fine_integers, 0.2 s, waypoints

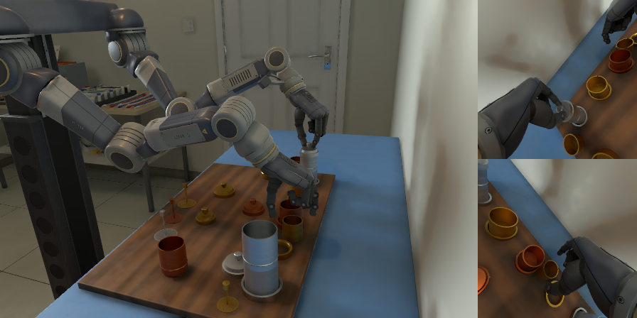R 674 -113 81, 0 0 -100, 94 34 0, 46, tips 15 5 125, 15 89 125, 7 43 74, -10 40 66, -21 39 59. L 662 155 142, 0 0 -100, -94 35 0, 4, tips 17 -32 125, 16 -58 125, 6 -44 68, -10 -42 60, -22 -41 55. Base. Camera 815 -764 458, -34 87 -36, 94 35 -5
67441,-11288,8140,-18058,-25699,66,4617,1497,491,12465,1492,8871,12539,660,4344,7372,-1009,4003,6603,-2126,3926,5935,66170,15534,14239,17953,-25766,-34,386,1655,-3170,12452,1584,-5758,12540,640,-4354,6834,-985,-4156,6029,-2172,-4059,5496,0,0,0

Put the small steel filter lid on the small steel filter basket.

67448,-11302,8113,-18054,-25695,56,4633,1493,501,12466,1496,8859,12537,661,4345,7358,-1016,4039,6589,-2093,3969,5903,66081,15636,13661,17946,-25767,-38,0,1717,-3626,12338,1675,-5367,12469,634,-4345,6812,-991,-4169,6005,-2124,-4027,5528,-1,5,0
